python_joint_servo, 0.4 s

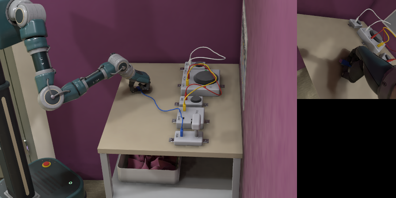R joints -20 30 26 111 36 -64 10, 402 -408 795, 4 11 -99, 95 -31 1, 7, tips 17 30 106, 18 60 107, 6 44 73, -10 40 66, -22 39 59. Torso joints 717. Base. Camera -860 -1865 1981, 56 63 -54, 72 -70 -6
arm.servo_j([-0.345, 0.525, 0.448, 1.944, 0.629, -1.112, 0.182])
arm.gripper.move(0.007)
arm.move_thumb(0.017, 0.030, 0.106)
arm.move_index(0.018, 0.060, 0.107)
arm.move_middle(0.006, 0.044, 0.073)
arm.move_ring(-0.010, 0.040, 0.066)
arm.move_little(-0.022, 0.039, 0.059)
torso.move(0.717)
base.move(0.000, 0.000, 0.000)

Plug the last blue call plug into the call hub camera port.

arm.servo_j([-0.345, 0.524, 0.448, 1.943, 0.629, -1.111, 0.181])
arm.gripper.move(0.000)
arm.move_thumb(0.018, 0.035, 0.104)
arm.move_index(0.019, 0.053, 0.105)
arm.move_middle(0.006, 0.044, 0.068)
arm.move_ring(-0.010, 0.040, 0.061)
arm.move_little(-0.021, 0.039, 0.056)
